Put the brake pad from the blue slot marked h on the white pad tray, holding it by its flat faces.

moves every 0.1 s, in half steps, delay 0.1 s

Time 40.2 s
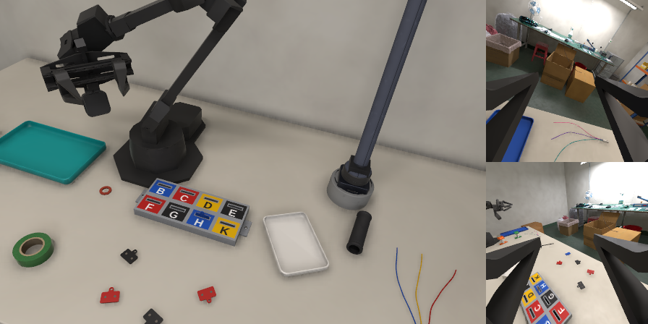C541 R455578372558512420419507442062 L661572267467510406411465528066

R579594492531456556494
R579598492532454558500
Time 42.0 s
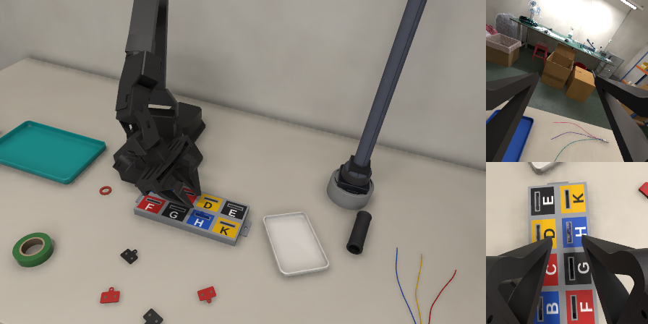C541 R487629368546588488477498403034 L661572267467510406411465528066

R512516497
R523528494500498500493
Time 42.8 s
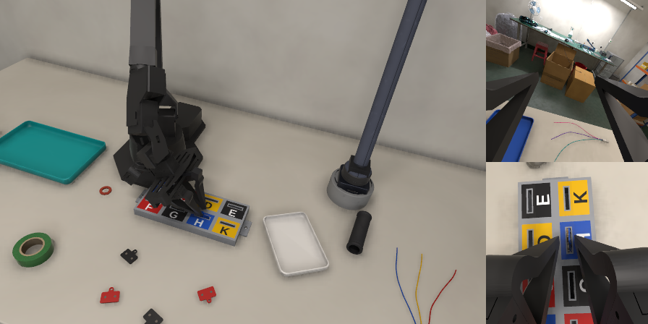C541 R491636366546588488479498402018 L661572267467510406411465528066

hold
hold
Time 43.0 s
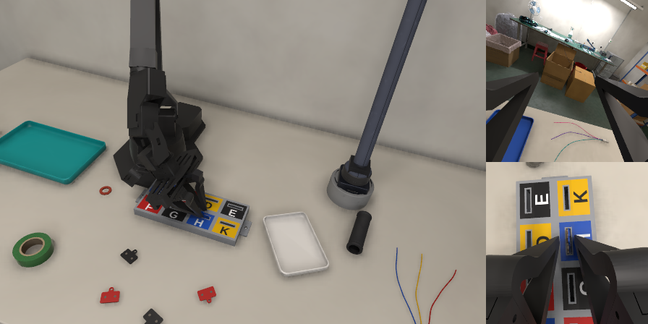C541 R492636366546588488479498402018 L661572267467510406411465528066

R499502498
R499502496500500500482
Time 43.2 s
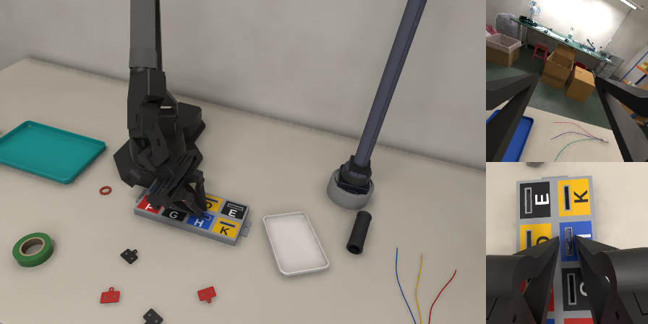C541 R492637366546588488479498402018 L661572267467510406411465528066

R499502496
hold
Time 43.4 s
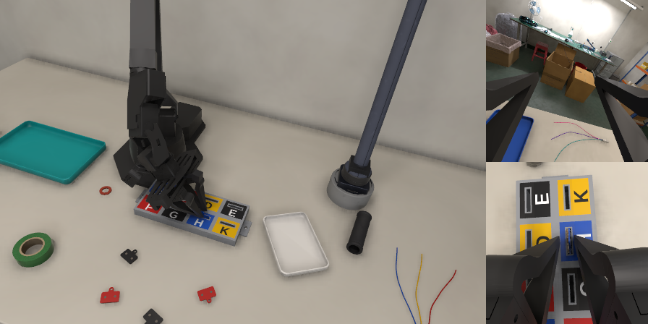C541 R492637366546588489479498402012 L661572267467510406411465528066

hold
hold
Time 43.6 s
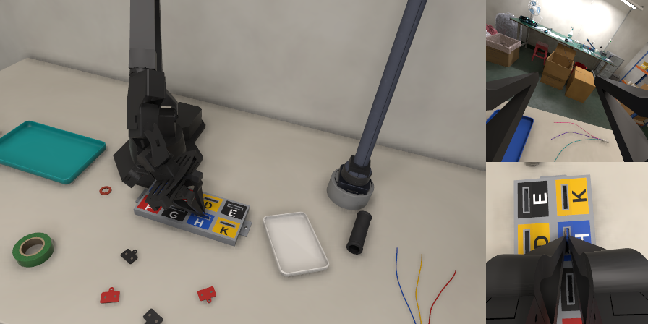C541 R491637366546588488479498402003 L661572267467510406411465528066

hold
R499490496497500499500
R500478493496500501500
R499460491
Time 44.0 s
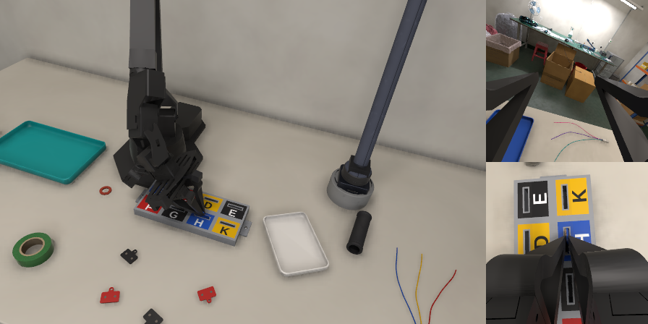C541 R491637366546588488478498402003 L661572267467510406411465528066

R503442491
R524430486490494500500
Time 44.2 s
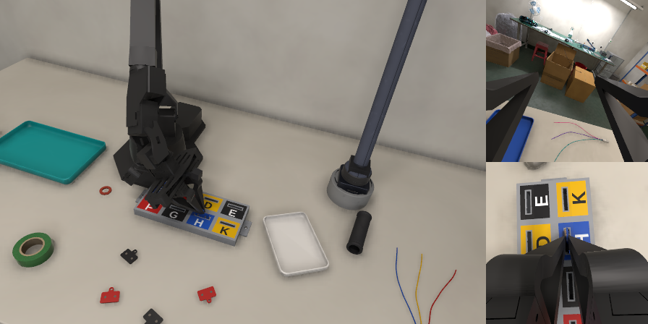C541 R491635366546588488478498402003 L661572267467510406411465528066

R551424480484486498500
R588428469477472499500
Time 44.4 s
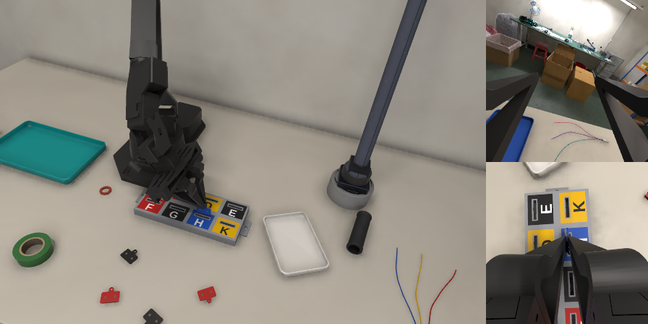C541 R492630365546588488479498402003 L661572267467510406411465528066

R619438465472460498500
R640456460469452497500
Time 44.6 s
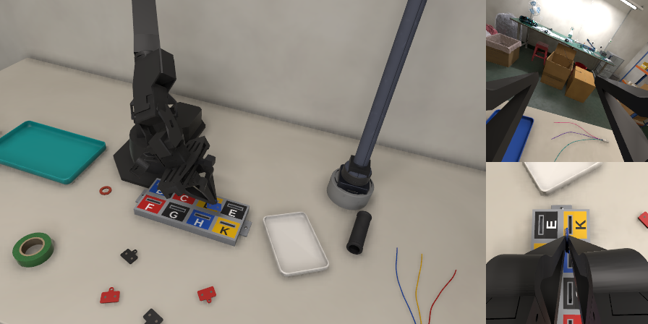C541 R499625364547588487486493401003 L661572267467510406411465528066

R653478461469448497500
R657500461469448497500
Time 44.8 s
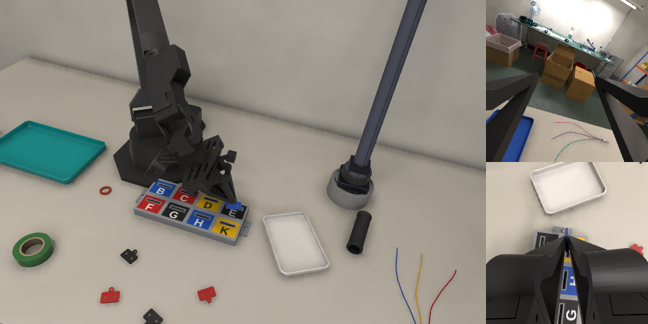C541 R509622361549586486499485401003 L661572267467510406411465528066

R658516462471450496500
R641530465474460498500
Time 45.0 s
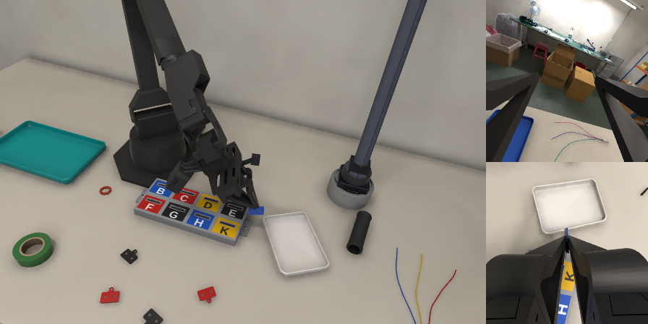C541 R521623358551585487513477404003 L661572267467510406411465528066

R618540471481468496500
R585540476486480497500
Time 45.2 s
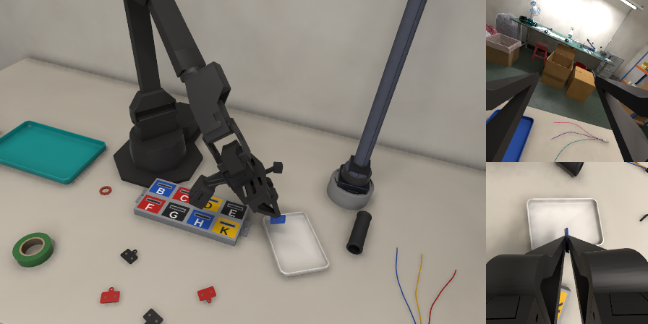C541 R531626356553584487524471408003 L661572267467510406411465528066

R555534482
R533520487
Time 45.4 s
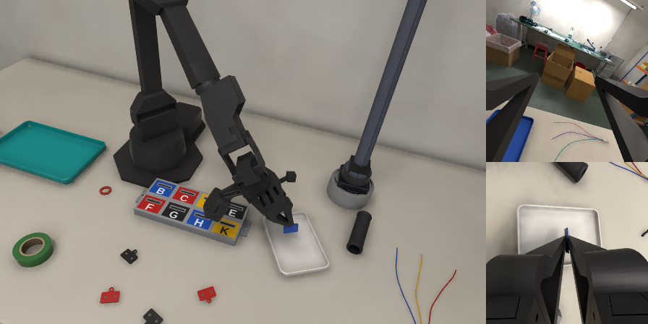C541 R537630355554584488530468410003 L661572267467510406411465528066

hold
hold
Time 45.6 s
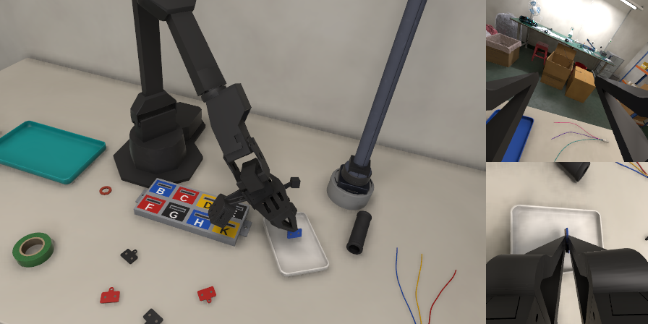C541 R539632354554584488531467411003 L661572267467510406411465528066

hold
R507506493
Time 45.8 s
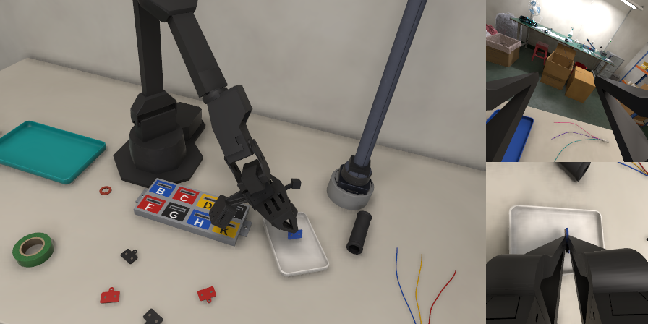C541 R539632354554584488530468410003 L661572267467510406411465528066

R505518494
R504526495498500497500
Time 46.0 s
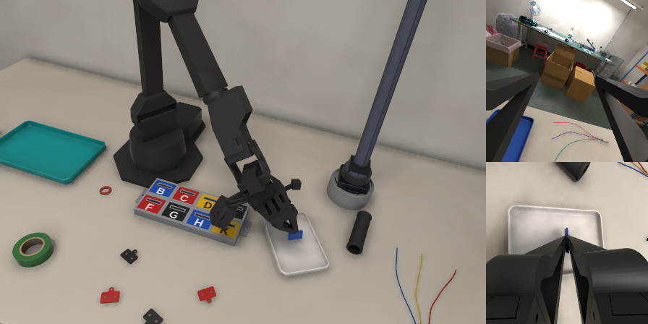C541 R540633354554583488531467411003 L661572267467510406411465527066

R499530498
R496526501
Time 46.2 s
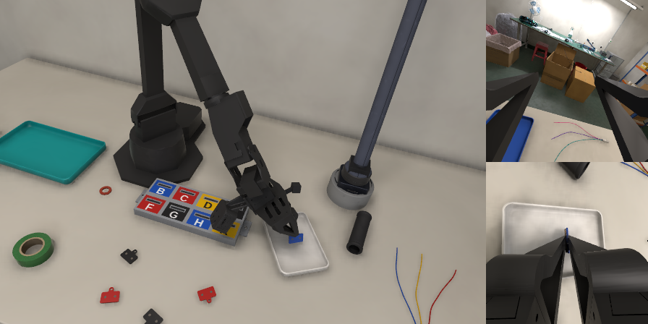C541 R540635354555583487531466411003 L661572267467510406411465527066

R494520499502502499500
hold
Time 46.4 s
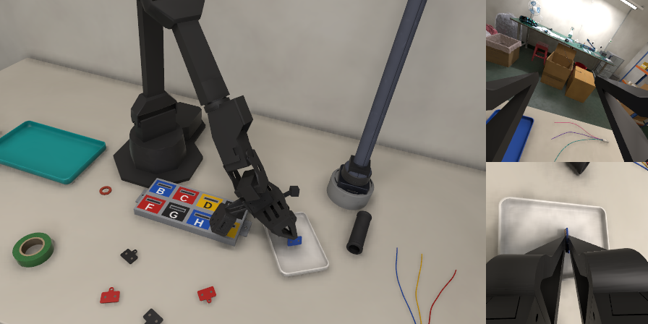C541 R540637354555583487531466411003 L661572267467510406411465527066

hold
hold
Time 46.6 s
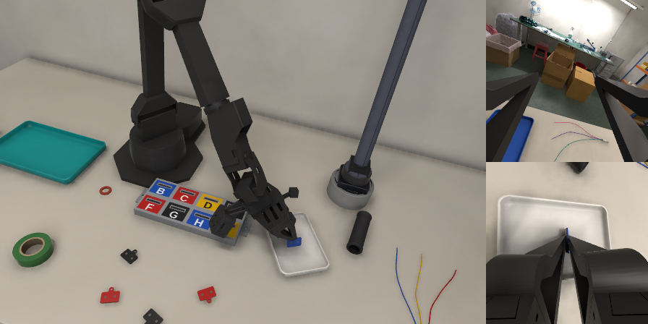C541 R540637354556582487531466411003 L661572267467510406411465527066

hold
R496498501501502502513
R496490501501502502527
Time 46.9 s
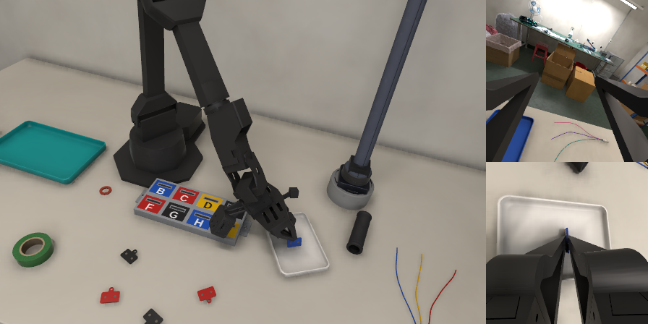C541 R540637354556582487530466411003 L661572267467510406411465527066

R496482501
R500472500499500498527
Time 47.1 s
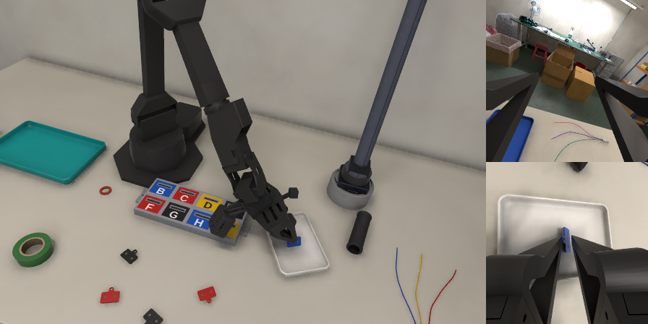C541 R539638354555583488530467411015 L661572267467510406411465527066

R503464498
R504458495495498496515
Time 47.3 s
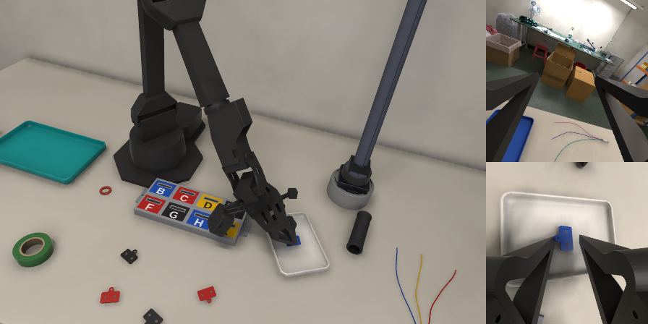C541 R539638355553584489530469410033 L661572267467510406411465527066

R503452493494498495500
R500442493494498495508
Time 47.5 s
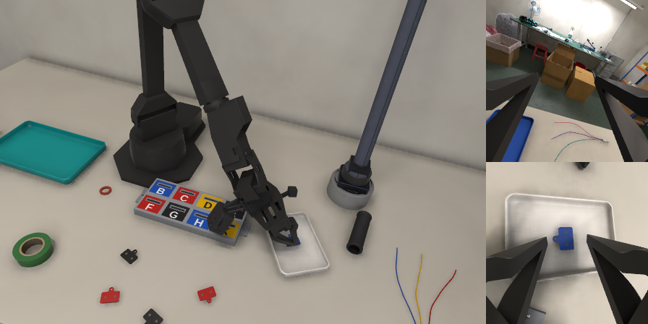C541 R538637355553584489531469410048 L661572267467510406411465527066

R494422492
R486400493
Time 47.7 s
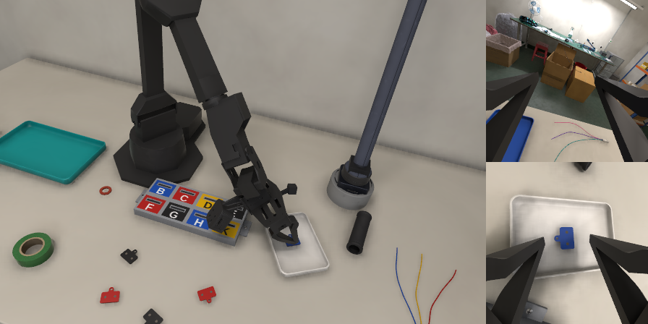C541 R538636355553584490531470410056 L661572267467510406411465527066

R477384494
R469378497
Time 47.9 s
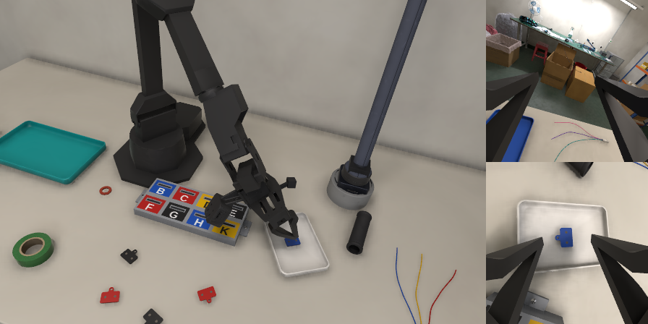C541 R536631356553584490531470410056 L661572267467510406410465527066

R466390499
R468406500
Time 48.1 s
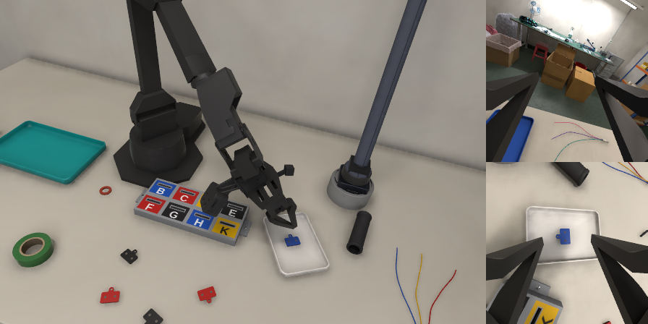C541 R534624356553584490531470410056 L661572267467510406410465527066

R479430497
hold
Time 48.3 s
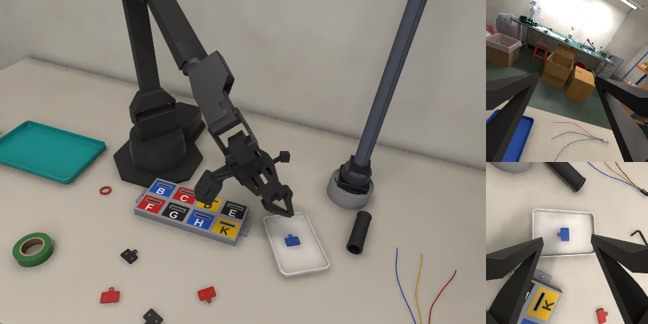C541 R531618357553584490531470410056 L661572267467510406410465527066

hold
hold
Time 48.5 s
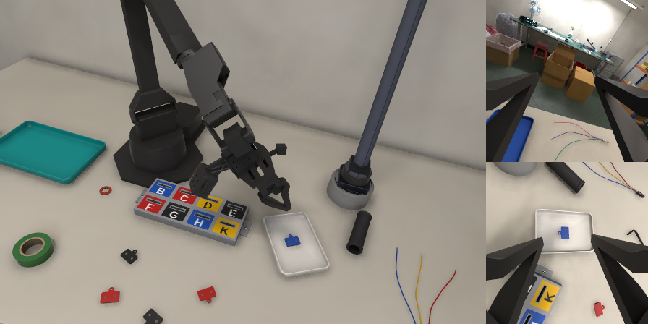C541 R529615357553584490531469410056 L661572267467510406410465527066

hold
hold
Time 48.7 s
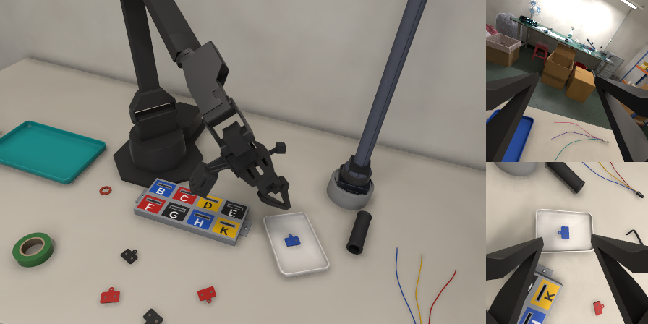C541 R529615357553584490532469410056 L661572267467510406410465527066

hold
hold
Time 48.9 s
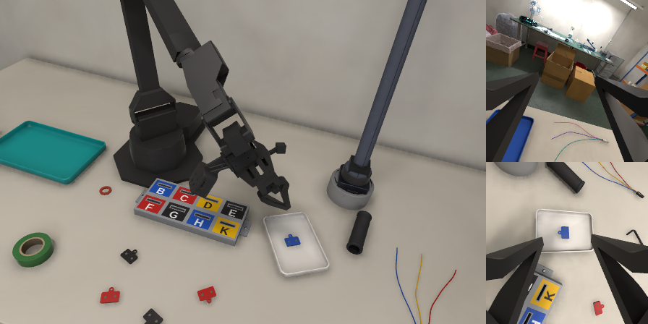C541 R529615357553584490532469410056 L661572267467510406410465527066

hold
hold
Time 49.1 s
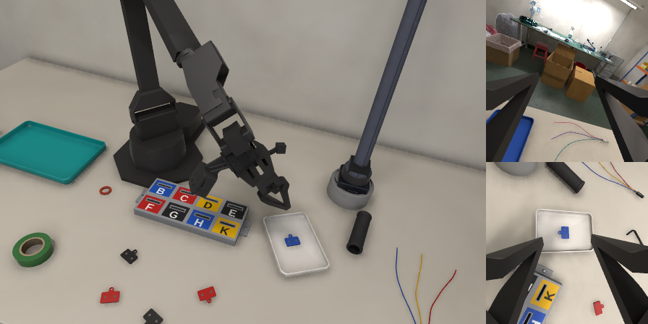C541 R529615357553584490532469410056 L661572267467510406410465527066

hold
hold
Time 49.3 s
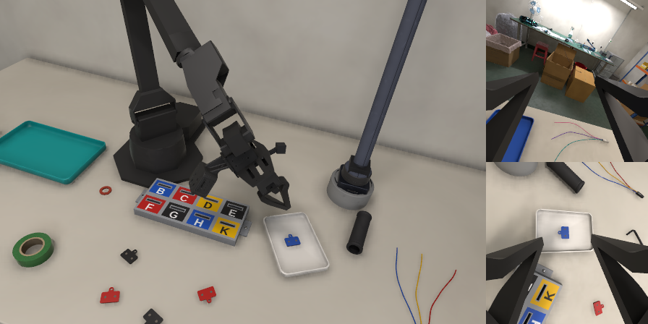C541 R529615357553584490532469410056 L661572267467510406410465527066

done
